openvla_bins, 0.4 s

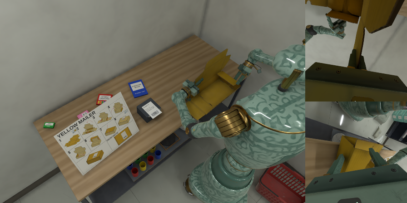R 591 -145 1566, -46 79 40, -11 39 -91, 76. L 325 -149 1490, 76 -61 24, -64 -62 44, 2. Base. Camera 2057, 1 -60 -80

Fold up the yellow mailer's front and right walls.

119 124 132 110 161 198 157 128 128 128 128 128 128 0 128 128 128
